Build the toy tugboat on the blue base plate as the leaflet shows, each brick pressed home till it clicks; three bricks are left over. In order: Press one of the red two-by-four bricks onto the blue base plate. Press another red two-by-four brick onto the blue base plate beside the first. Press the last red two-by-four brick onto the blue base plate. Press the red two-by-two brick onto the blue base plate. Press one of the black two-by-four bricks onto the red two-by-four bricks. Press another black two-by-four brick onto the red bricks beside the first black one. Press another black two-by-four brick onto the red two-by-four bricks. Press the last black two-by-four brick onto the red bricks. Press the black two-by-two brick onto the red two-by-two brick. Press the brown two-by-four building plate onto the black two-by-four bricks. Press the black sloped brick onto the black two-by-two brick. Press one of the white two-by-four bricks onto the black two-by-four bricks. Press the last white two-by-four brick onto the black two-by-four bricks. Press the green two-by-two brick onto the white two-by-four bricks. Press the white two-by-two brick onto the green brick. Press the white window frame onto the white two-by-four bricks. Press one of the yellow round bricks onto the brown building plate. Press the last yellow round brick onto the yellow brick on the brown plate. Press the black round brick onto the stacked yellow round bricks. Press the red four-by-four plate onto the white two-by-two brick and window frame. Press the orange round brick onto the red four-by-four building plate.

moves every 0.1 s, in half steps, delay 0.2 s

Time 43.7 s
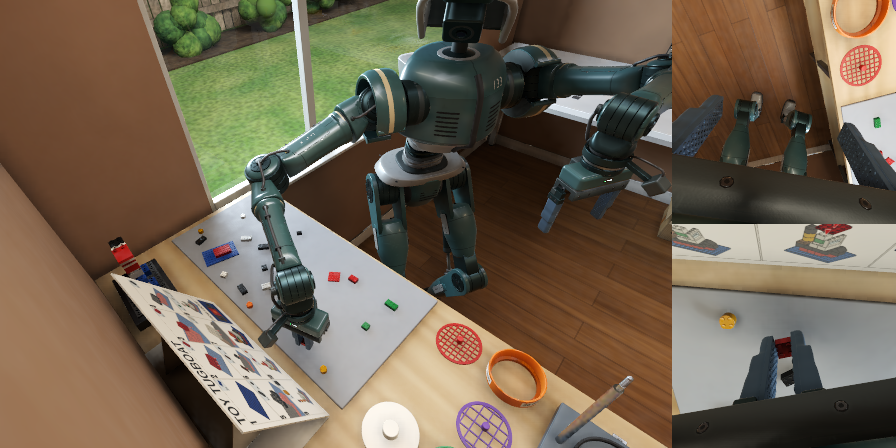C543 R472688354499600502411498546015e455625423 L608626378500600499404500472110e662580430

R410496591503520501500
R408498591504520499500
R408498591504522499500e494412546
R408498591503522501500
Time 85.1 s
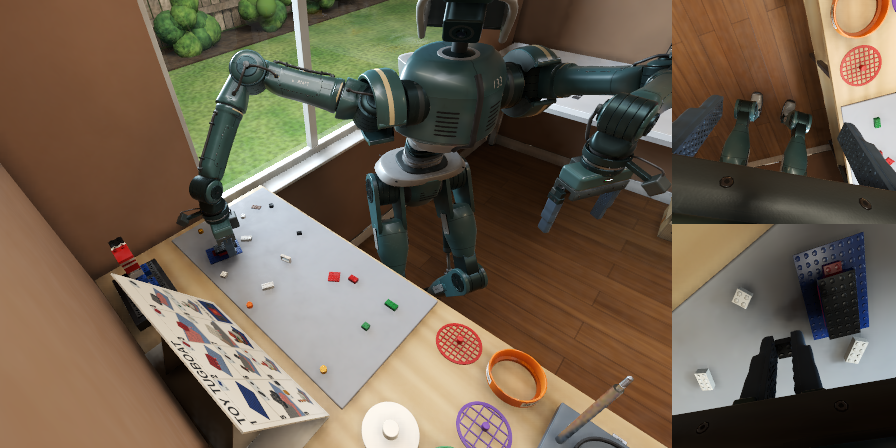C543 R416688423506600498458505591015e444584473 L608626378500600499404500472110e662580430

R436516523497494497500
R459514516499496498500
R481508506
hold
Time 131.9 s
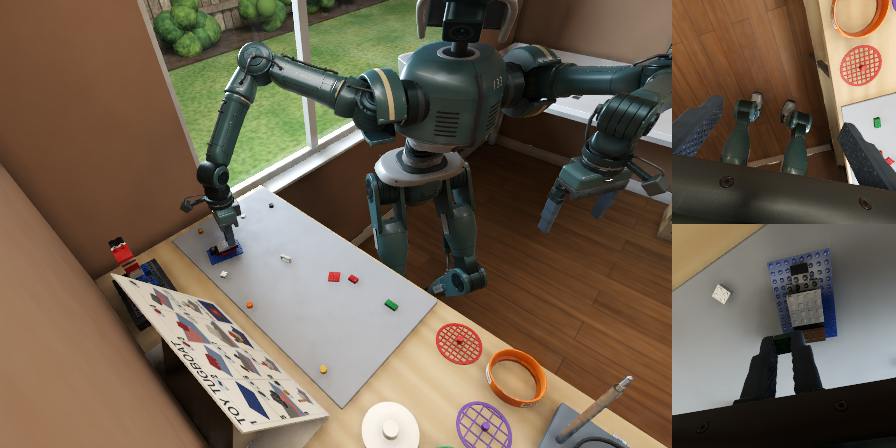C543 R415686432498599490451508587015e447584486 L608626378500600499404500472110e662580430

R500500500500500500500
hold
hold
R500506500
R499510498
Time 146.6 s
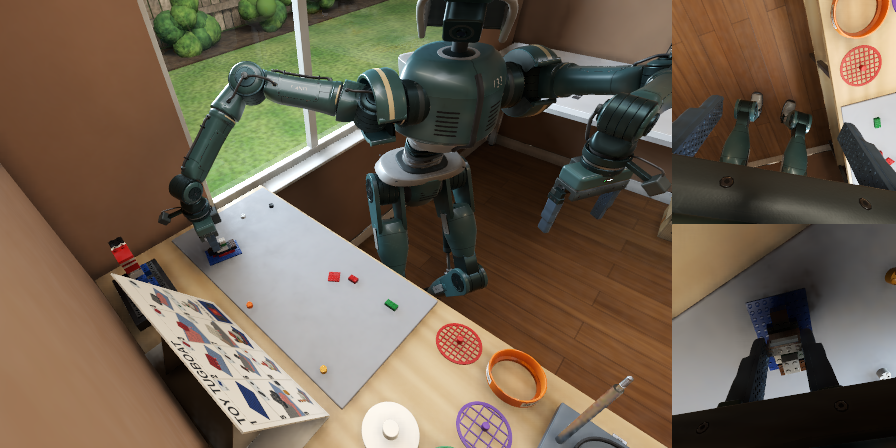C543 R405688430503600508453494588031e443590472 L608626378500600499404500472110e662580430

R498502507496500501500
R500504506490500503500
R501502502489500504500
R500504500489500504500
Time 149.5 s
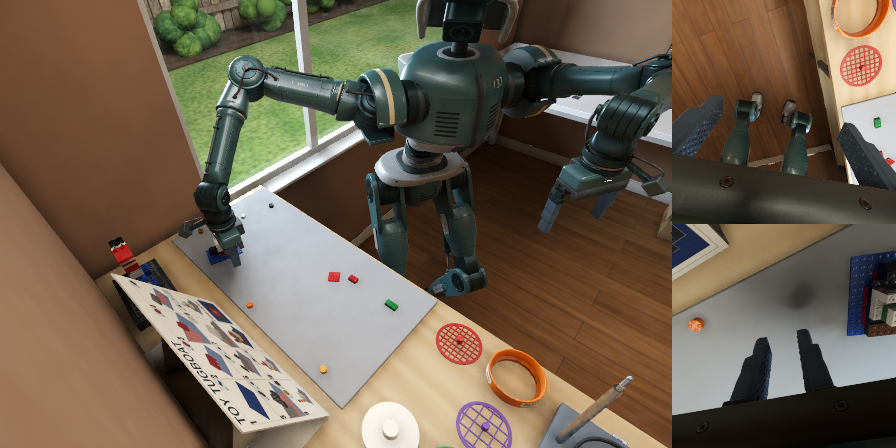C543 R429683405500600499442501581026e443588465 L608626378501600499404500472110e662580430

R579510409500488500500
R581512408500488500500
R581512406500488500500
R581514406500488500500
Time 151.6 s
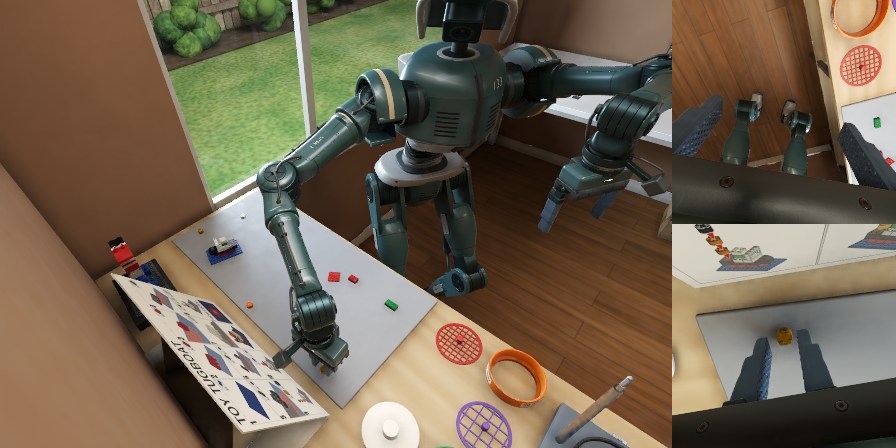C543 R485694341500600500422500562026e463622411 L608626378501600499404500472110e662580430

R500512500500500500474
hold
R500502500
hold
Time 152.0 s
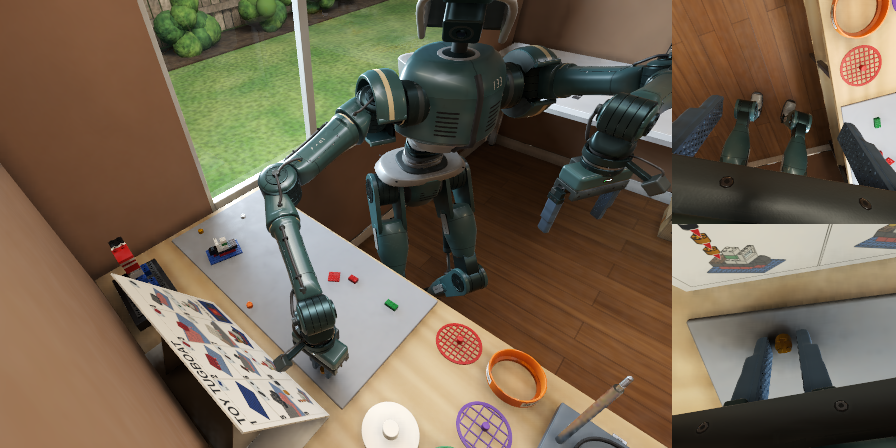C543 R485697341500600500422500562020e464623411 L608626378501600499404500472110e662580430

R500498500
R500480500
R497464503
R481464525500504500500
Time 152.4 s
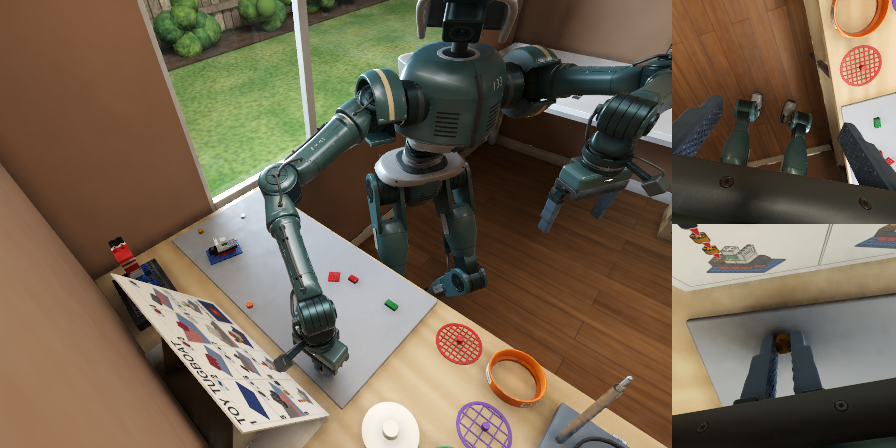C543 R485697341500600500422500562014e464623411 L608626378501600499404500472110e662580430

R464472552500506500500
R447476574501508502500
R435478591501510502500
R431480596501512502500
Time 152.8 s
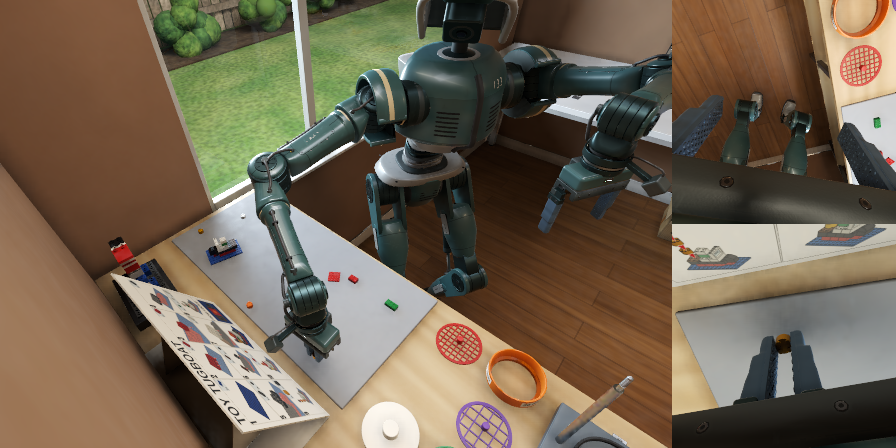C543 R479690348499600500423500564014e458619416 L608626378500600499404500472110e662580430

R431480596501512502500
R431482596501512502500
R431484598501512502500
R431486598501512504500
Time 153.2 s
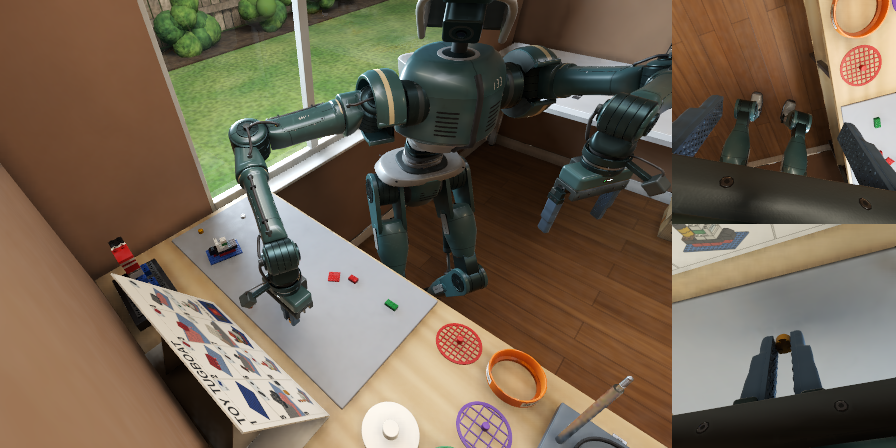C543 R465686369497600499429499571014e446608435 L608626378500600499404500472110e662580430

R429488599501512504500e490444585
R429488597501512502500
R431488596501512502500
R429490599501512504500
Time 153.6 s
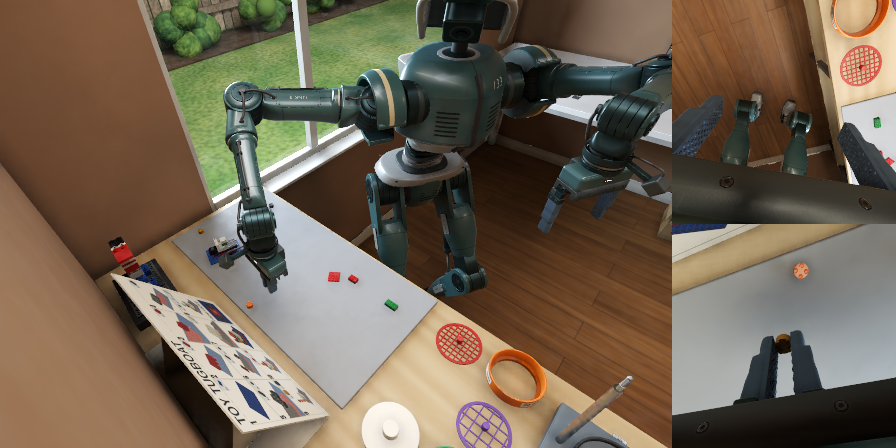C543 R450683390495600500436497577014e442595453 L608627378500600499404500472110e662580430

R429492599501512504500
R431494596501512502500e516468566
R429496597501512502500e517474566
R429502597501512504500e517482560
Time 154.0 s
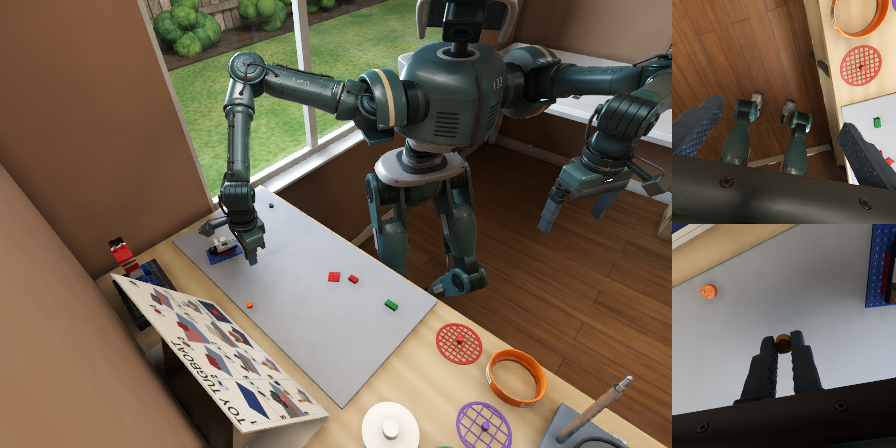C543 R435681411493600500443496582014e444584470 L608626378500600499404500472110e662580430

R433506596501512504500
R446512579501510502500
R460516557501508502500
R476512531
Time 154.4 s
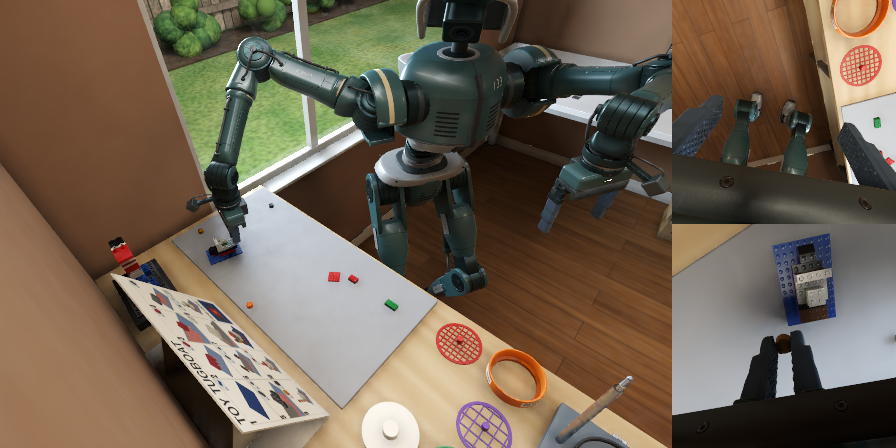C543 R420682431491600501451495587014e448580483 L608626378500600499404500472110e662580430

hold
hold
hold
hold
R499514498
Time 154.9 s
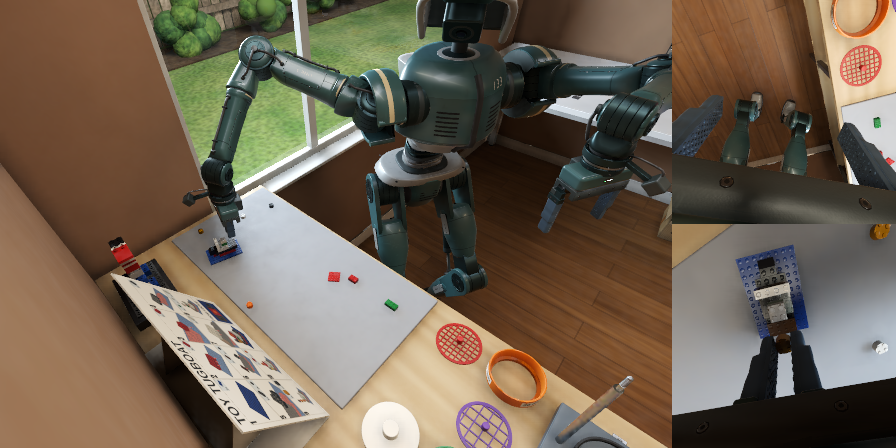C543 R416684437491600502453494588014e449580486 L608626378500600499404500472110e662580430

R497526499
R497532499
R500532500
R500522500
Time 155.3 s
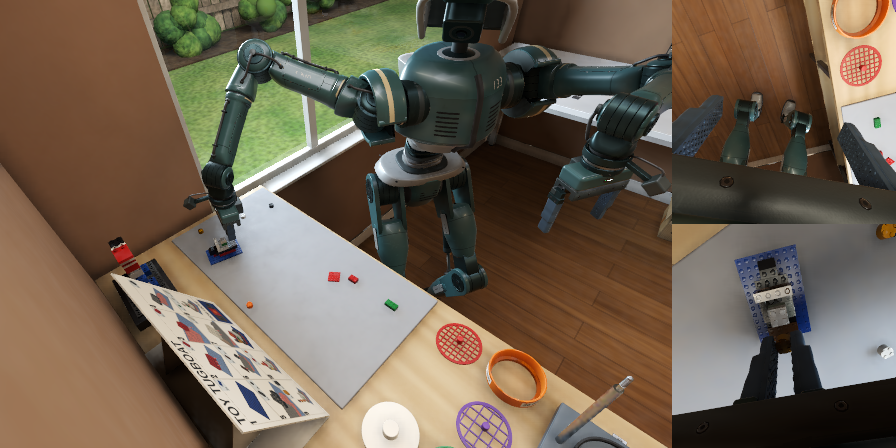C543 R416687437491600502453494588014e448581484 L608626378501600499404500472110e662580430

R498512501
R497504497
R494502496
R494502500
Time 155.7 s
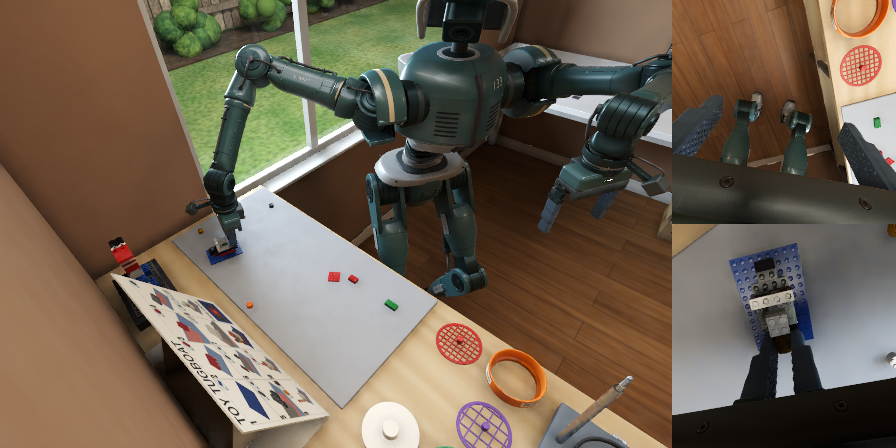C543 R416691437491600502453494588014e446583482 L608626378500600499404500472110e662580430

R495502504
R496502506499500496500
R497504503497500490500
R499504503496500489500
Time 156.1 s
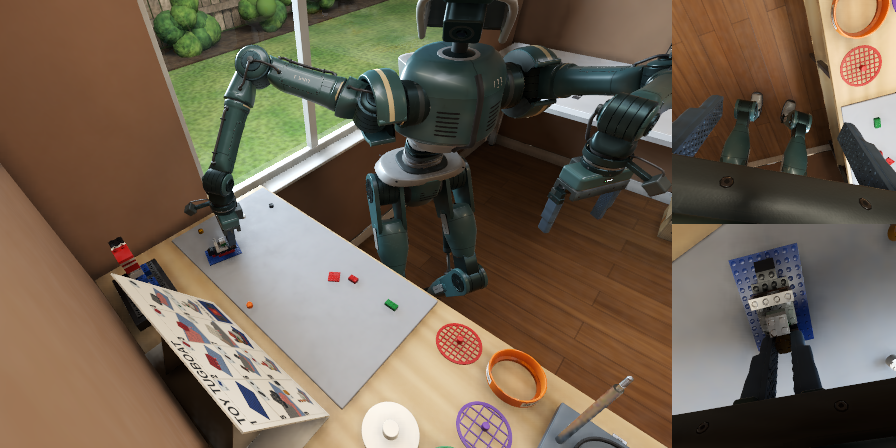C543 R415691436491600501453494588014e446584482 L608626378500600499404500472110e662580430

R500506500498500488500
R502510499499500492500
R503516501502500493500
R504522501
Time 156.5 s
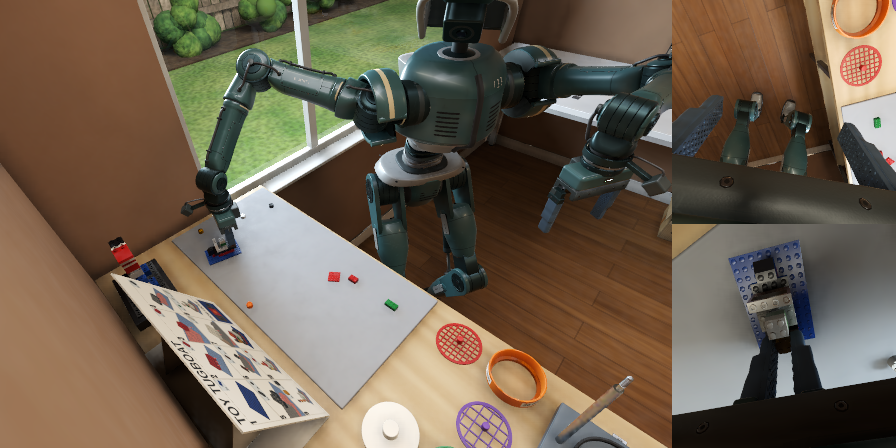C543 R415691437499600499452500588014e446587484 L608626378500600499404500472110e662580430

R504526501
R504528501
hold
hold
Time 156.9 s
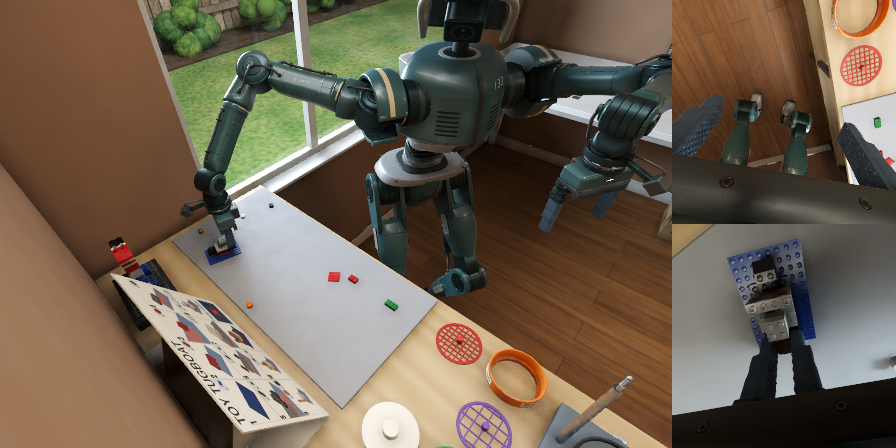C543 R415692437501600499453501588015e445588484 L609627378500600499404500472110e662580430

R503514501
R500504500500500500510
R500502500500500500506
hold
hold
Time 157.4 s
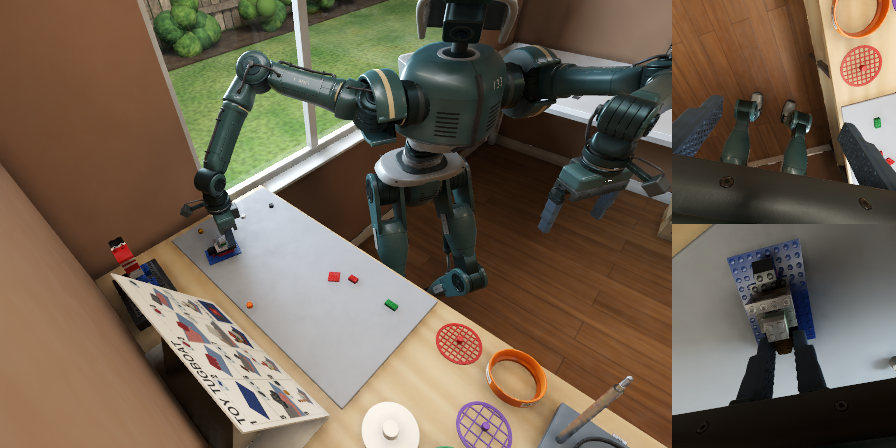C543 R414692437500600499453501588021e446587484 L608627378501600499404500472110e662580430

R499496498
R499470498
R495444504
R476450516499508503500
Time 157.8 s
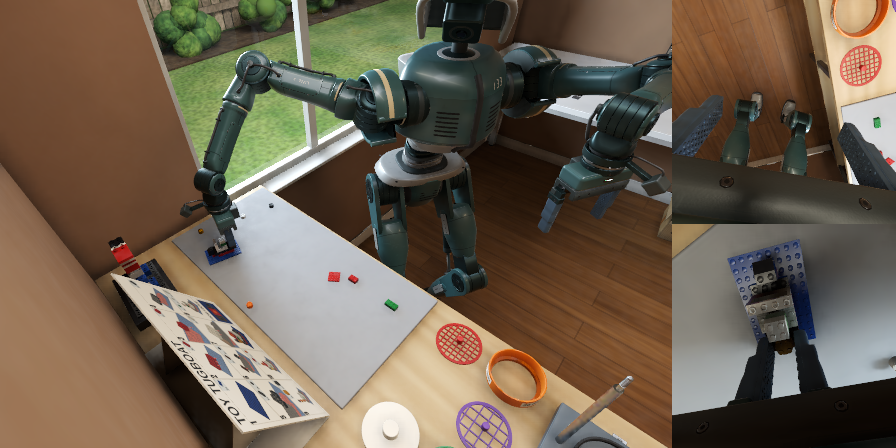C543 R414691436501600499453501588021e446587484 L608626378501600499404500472110e662580430

R453476530501518502505
R430502542500528500500
R416520551500532500500
R412534554500534500500
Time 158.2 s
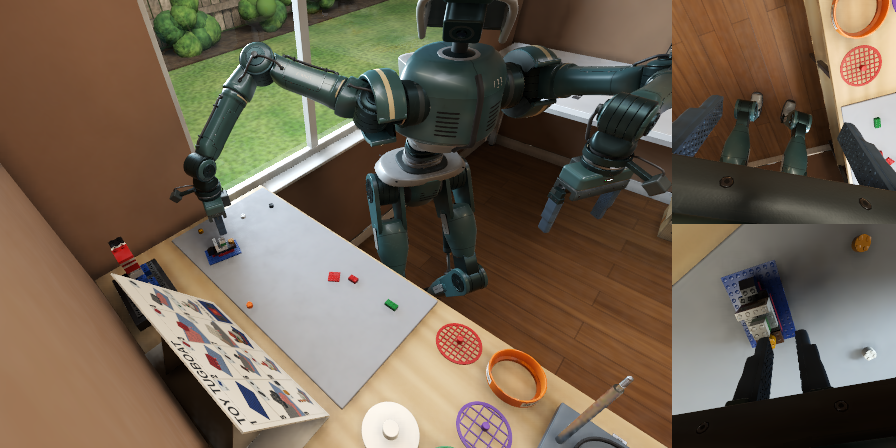C543 R407683441500600500461500592026e448584488 L608626378500600499404500472110e662580430

R416540551500534500500
R432540541500528500500
R451532529503520501500
R473520515
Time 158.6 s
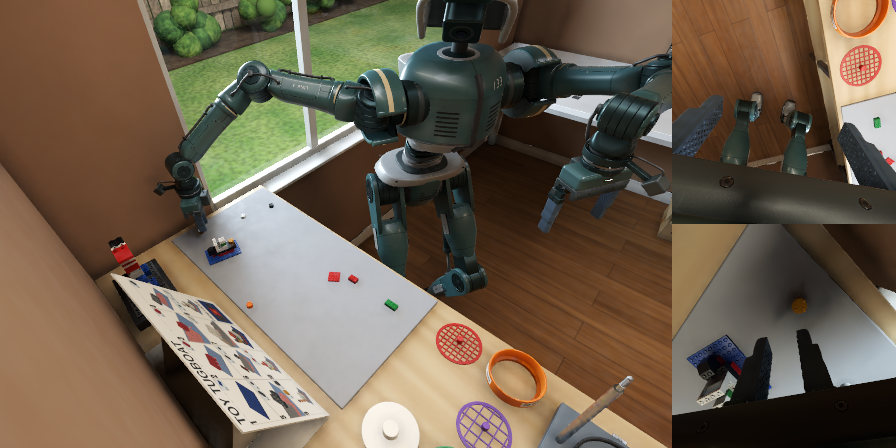C543 R389690452501600499484501599026e445594485 L608626378500600499404500472110e662580430

R491506505501504502500
hold
hold
hold
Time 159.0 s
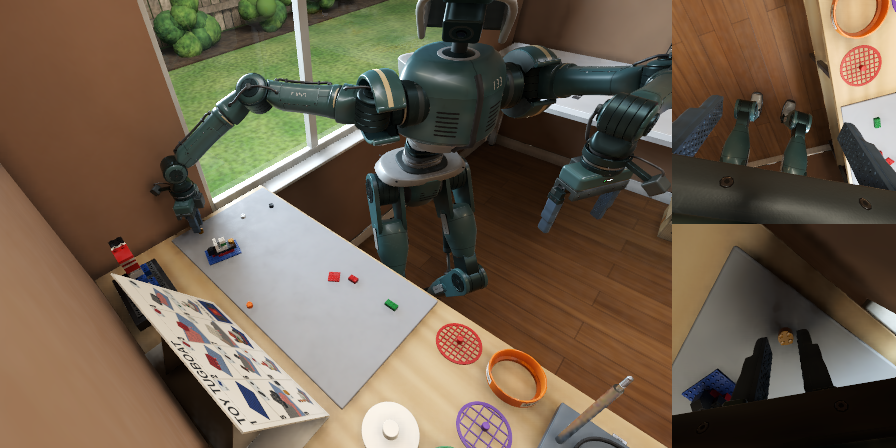C543 R385694455500600500491500600026e443601482 L608626378500600499404500472110e662580430

R500514500
R503526501
R503524501
R500514500
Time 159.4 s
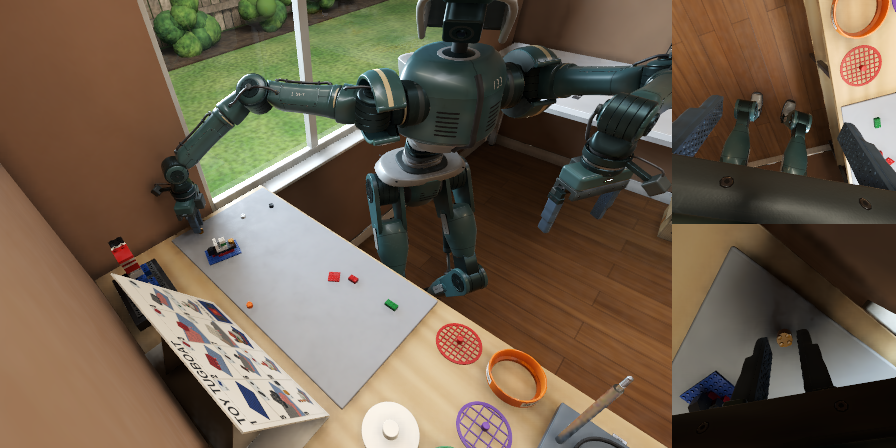C543 R385695455500600500491500600026e443601482 L608626378500600499404500472110e662580430

R500506500
hold
hold
R500500500500500500475
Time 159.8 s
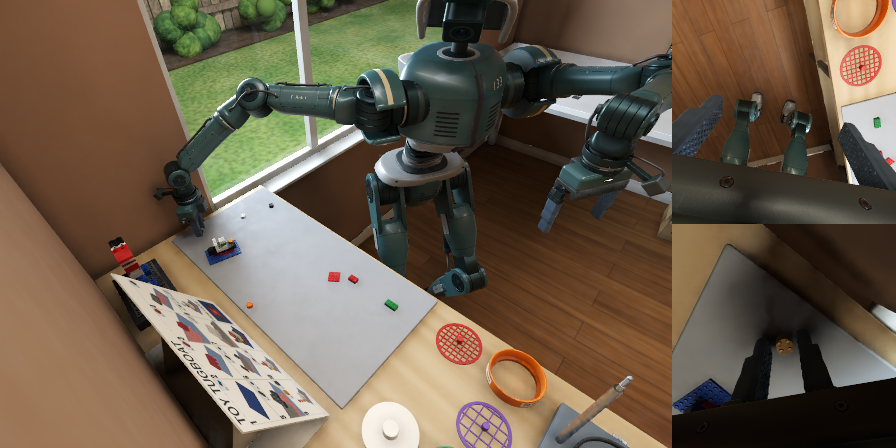C543 R385698455500600500491500600026e443603482 L608626378501600499404500472110e662580430

R500500500
hold
hold
R500496500
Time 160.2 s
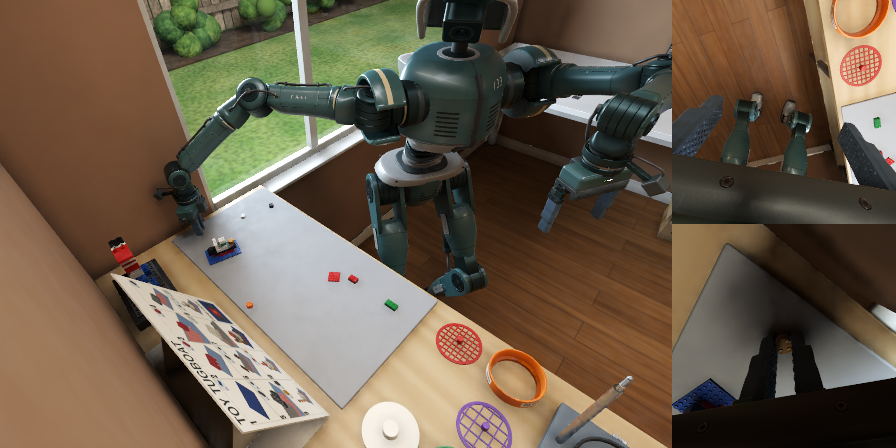C543 R385698455500600500491500600015e443603482 L608626378501600499404500472110e662580430

R500480500
R504464499500498500500
R522458489498490501500
R542458476496482501500
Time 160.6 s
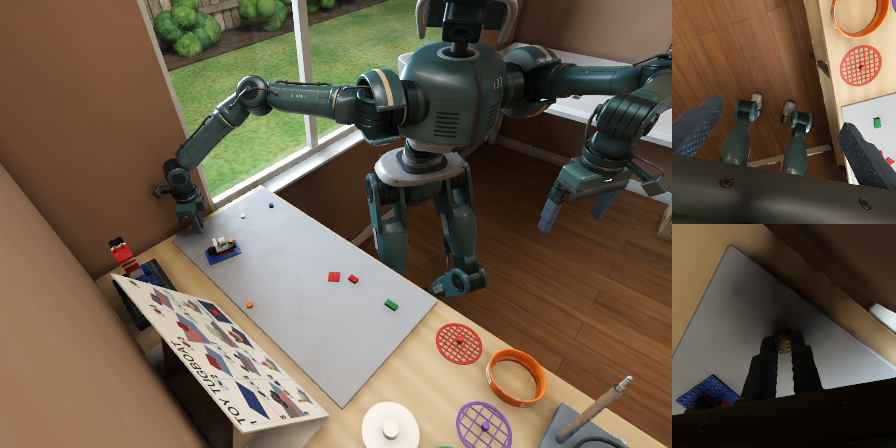C543 R385695455500600500491500600014e443602482 L608626378501600499404500472110e662580430

R565454462495474504500
R581452450493468504500
R589462445491466503500
R590476447492466501500
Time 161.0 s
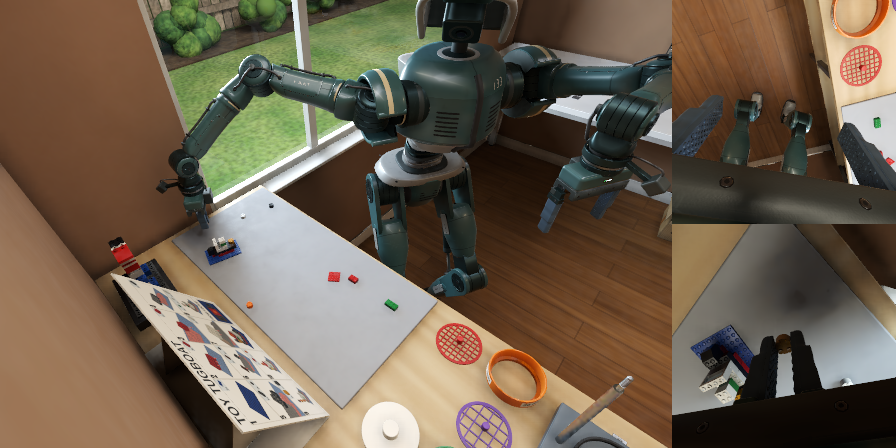C543 R395686449497600497476502597014e446591488 L608626378501600499404500472110e662580430

R574500457494472500500
R555516467494478500500
R530516482
hold
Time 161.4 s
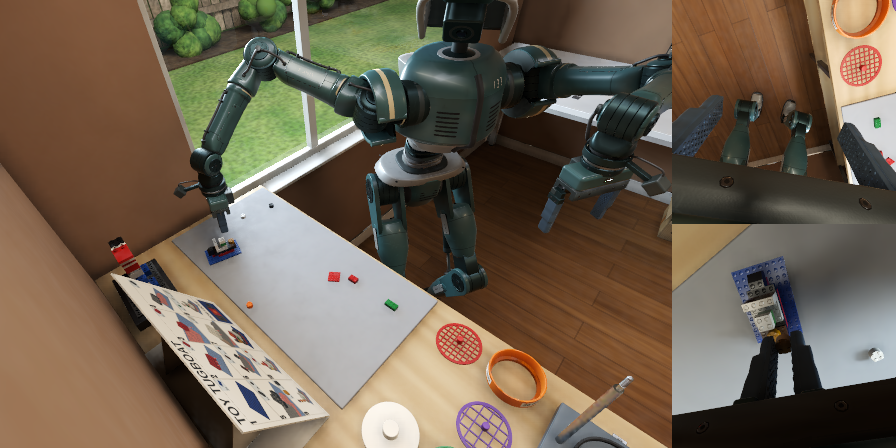C543 R413682439497600491455507589014e450582492 L608626378501600499404500472110e662580430

R500502500500500500500
hold
R500500500
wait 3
R500508500
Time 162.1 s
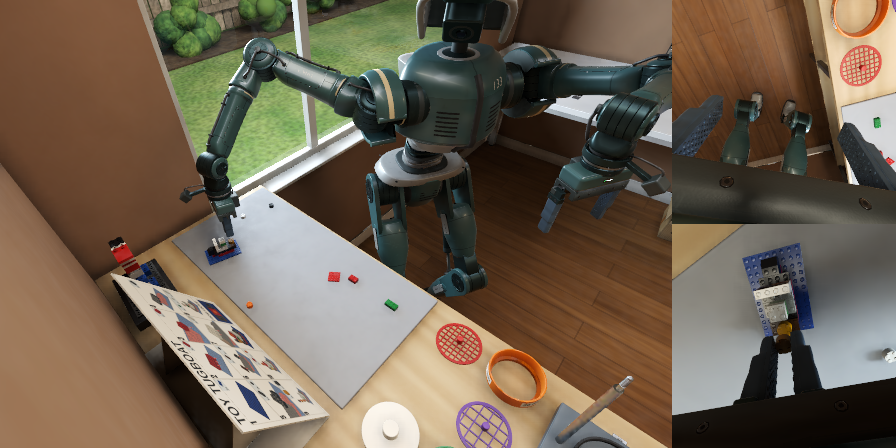C543 R415684437497599490452508587014e450583492 L608626378501600499404500472110e662580430

R498518501
R497522499
R499520498
R500514500
R500510500
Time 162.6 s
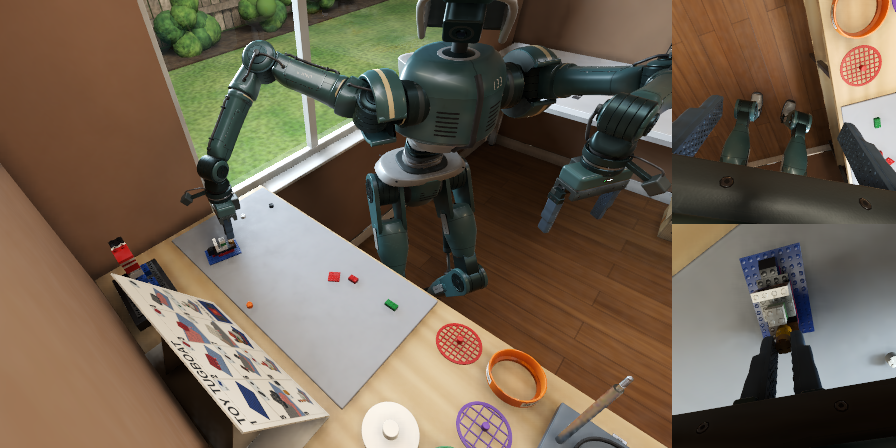C543 R415687437497599490452508587014e449584491 L608626378501600499404500472110e662580430

R497506499
R494502496
R496500495
R500502494
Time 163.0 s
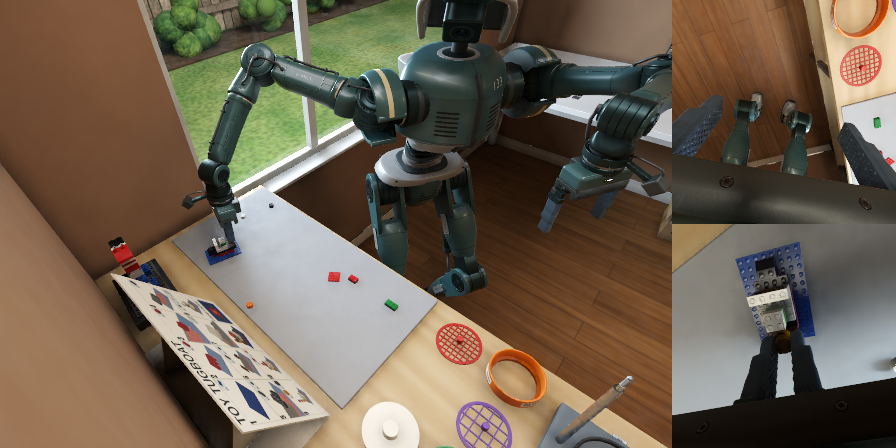C543 R414689437497599490452508587014e448585490 L608626378500600499404500472110e662580430

R501502496504500501500
R501502497510500499500
R500502500511500496500
R501504502511500494500
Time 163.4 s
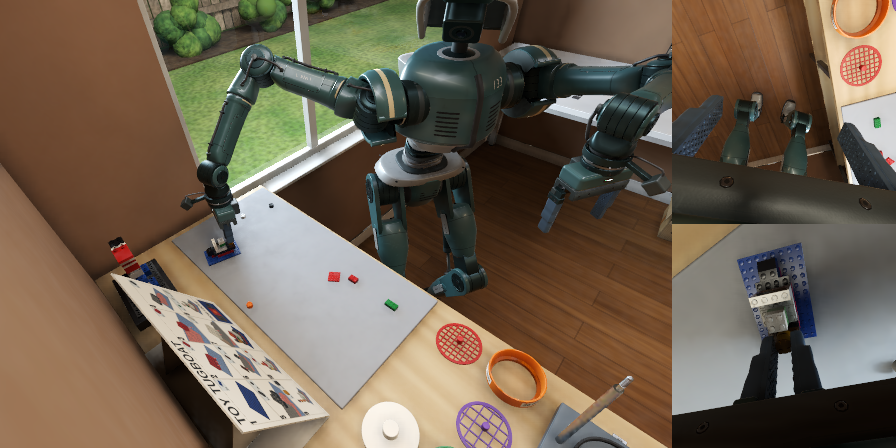C543 R414689436497600492452506588014e447585487 L608626378500600499404500472110e662580430

R501508502509500495500
R501514502505500496500
R503522503503500497500
R503526503
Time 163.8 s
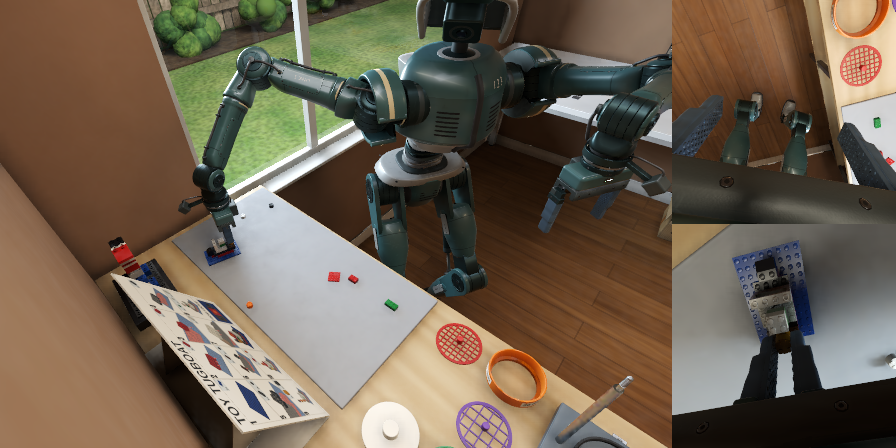C543 R414689436500600499452501588014e446586484 L609626378500600499404500472110e662580430

R504526505
hold
hold
R501514502
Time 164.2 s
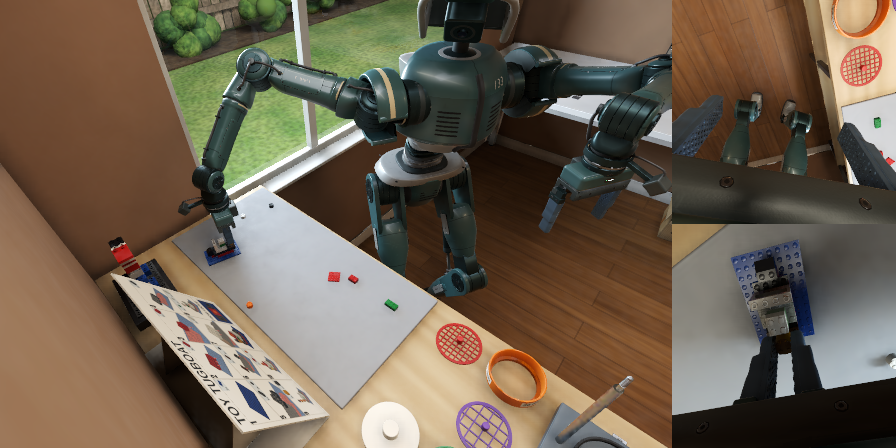C543 R414690436500600499453501588015e446586483 L609627378500600499404500472110e662580430

R500504500500500500510
R500502500500500500506
R500500500
hold
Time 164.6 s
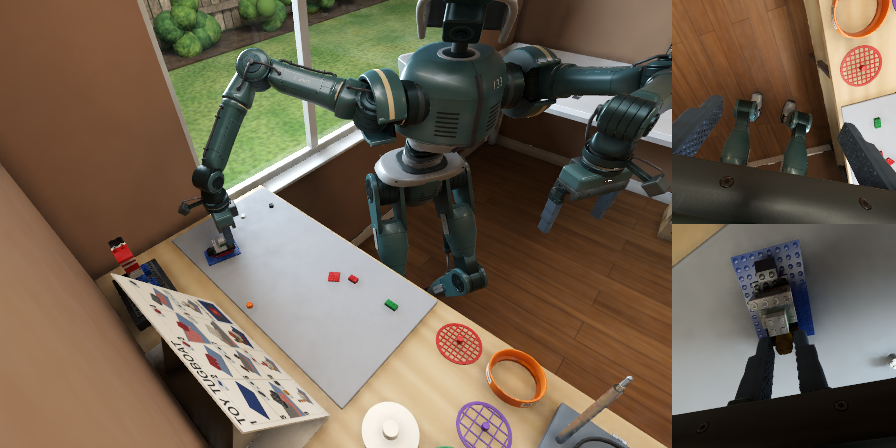C543 R414690436500600499452501588024e446586484 L608627378501600499404500472110e662580430

R500494500
R498478501
R502462506501500502500
R514464529
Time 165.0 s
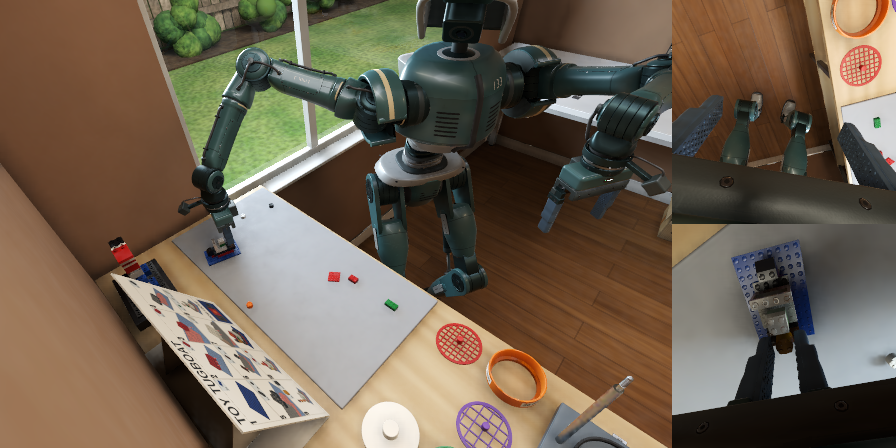C543 R414688436501600499452501588021e446585484 L608626378501600499404500472110e662580430

R529480558500498500505
R541496586
R550508601e540466558
R554518606e537450528
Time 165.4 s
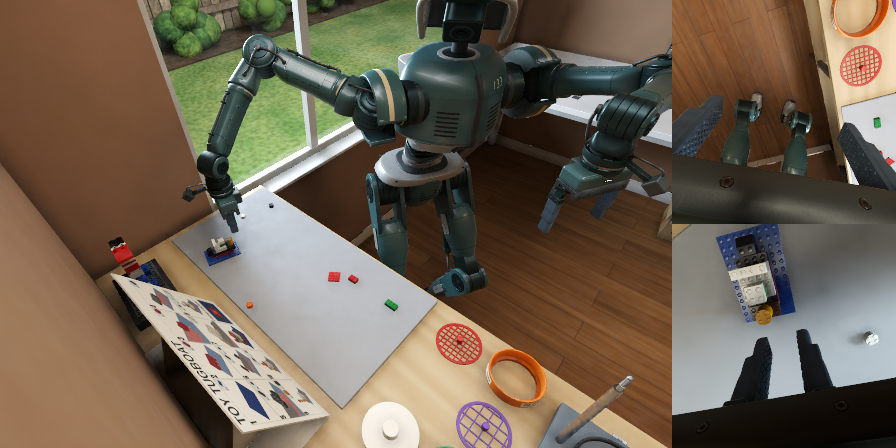C543 R418683444500600499452501588026e450580490 L608626378501600499404500472110e662580430

R554526606e528442497
R551530605502498499500e517452480
R551534603e508470479
R540532584e499488484
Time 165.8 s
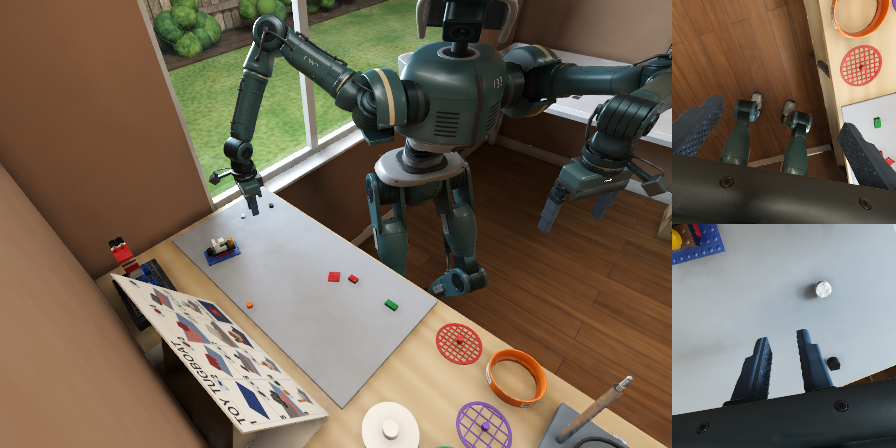C543 R429687467500600499451501587026e458570497 L608627378501600499404500472110e662580430

R529528562e495500491
R515516533e494502496
R506506513e497502497
R501500502
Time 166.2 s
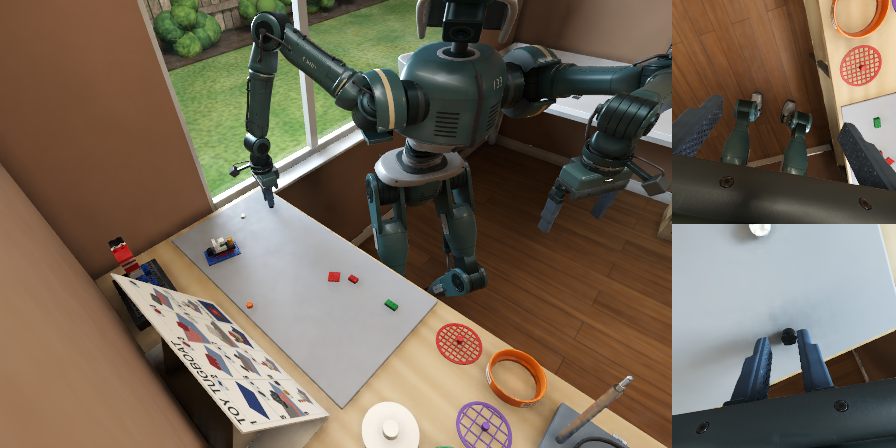C543 R437694483500600500451500587026e458567494 L608626378500600499404500472110e662580430

hold
hold
hold
R497514499
R497526499
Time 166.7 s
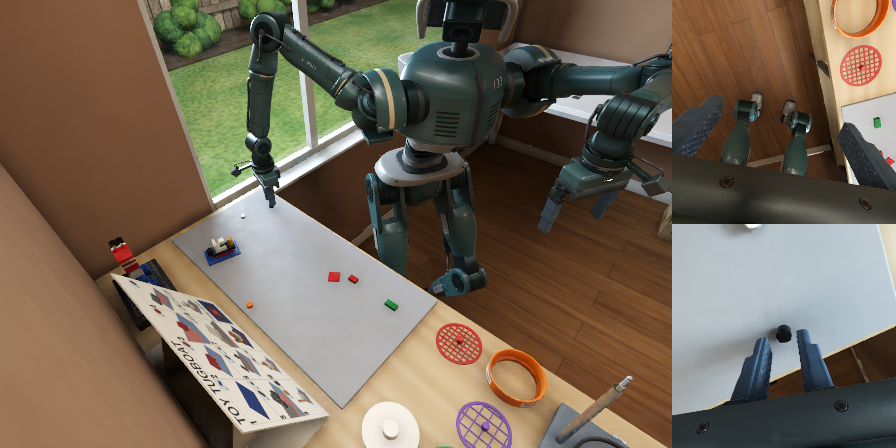C543 R437694484500600500451500587026e458567494 L608626378501600499404500472110e662580430

R497524499
R498514501500500500475
hold
hold
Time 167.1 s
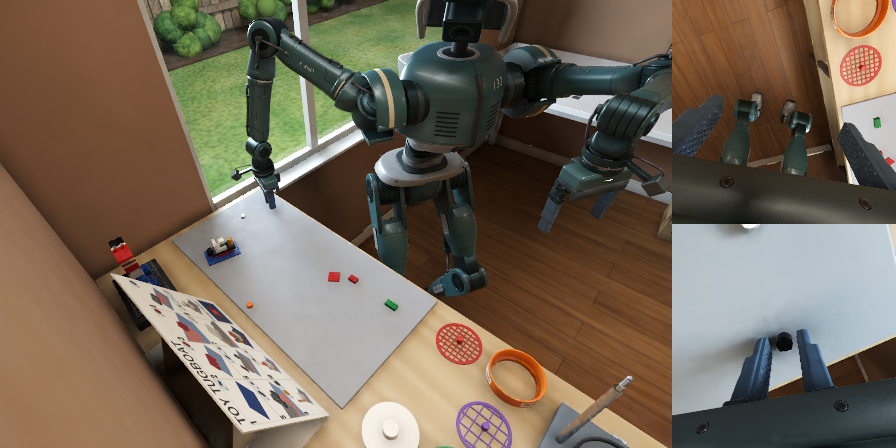C543 R437698484500600500451500587026e455571492 L608626378501600499404500472110e662580430

hold
hold
hold
R500498500
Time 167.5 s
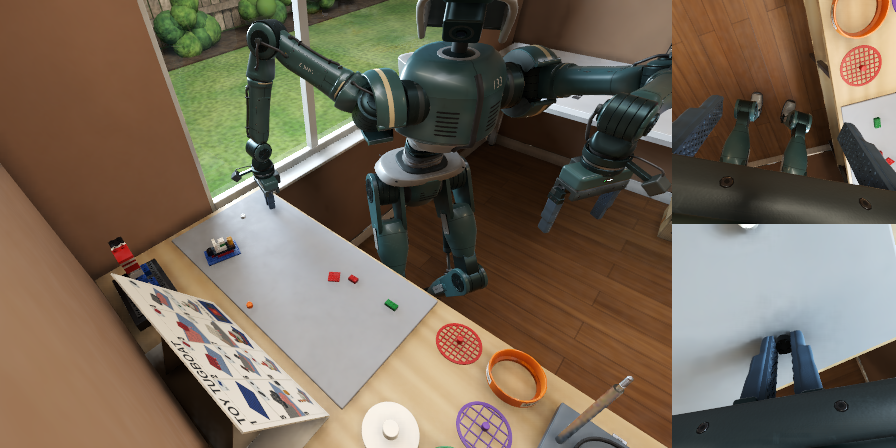C543 R437698484500600500451500587014e455571492 L608626378501600499404500472110e662580430

R500482500
R498464494
R489458472501500502500
R476462445501500504500
R463464420501500504500
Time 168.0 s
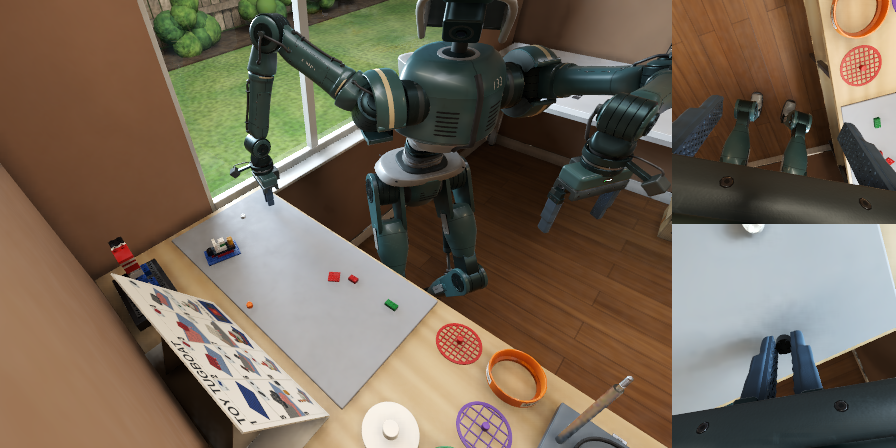C543 R436692481499600500451500587014e458566492 L608626378500600499404500472110e662580430

R454462404502500506500
R449464395500502506500
R449470390500502506500
R449480390500502506500
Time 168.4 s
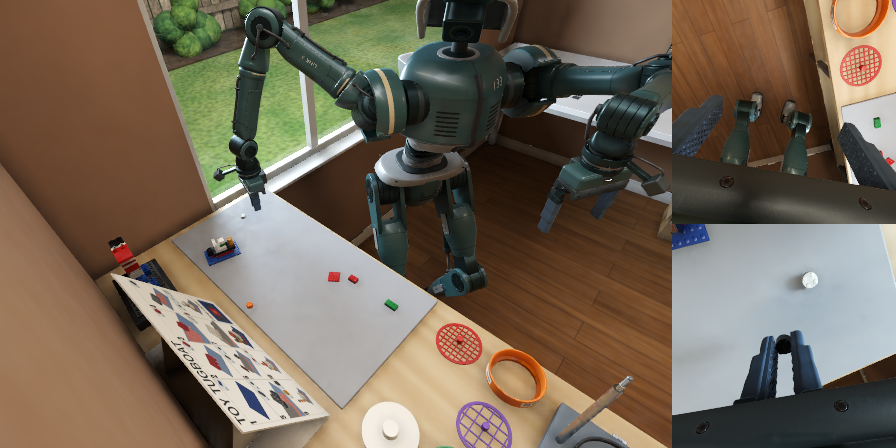C543 R428685465496600502451497587014e457562483 L608626378501600499404500472110e662580430

R450492394500500506500
R458506411500500506500e478524440
R471516436e481524449
R485514467e489518472
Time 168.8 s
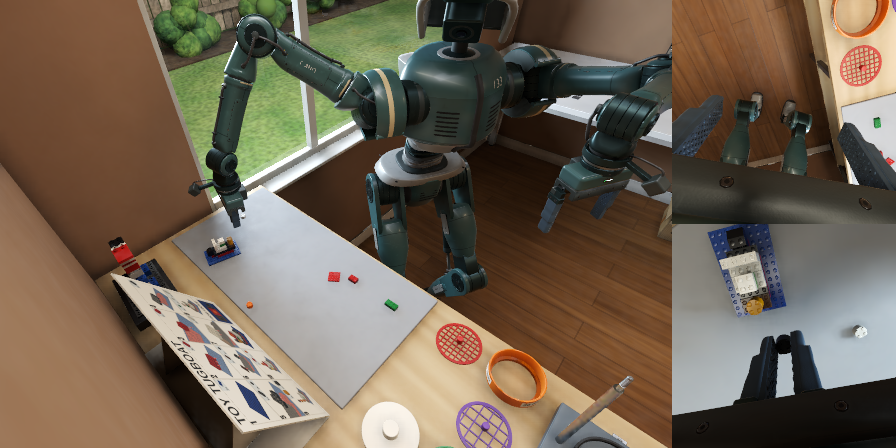C543 R418681442492600502452495588014e453563471 L608626378501600499404500472110e662580430

R494506489e497506491
R498500501
hold
hold
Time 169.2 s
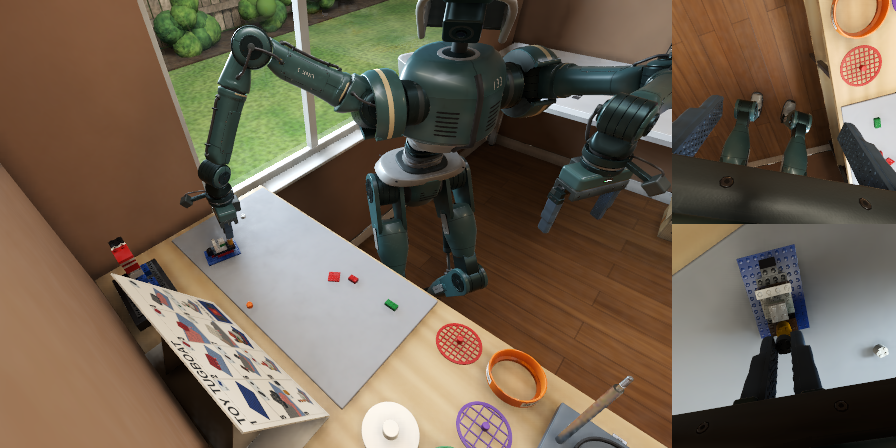C543 R415684436491600502452494588014e451567464 L608626378501600499404500472110e662580430

R500500500
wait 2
R499508498
R497516499
R497516499
R499510498
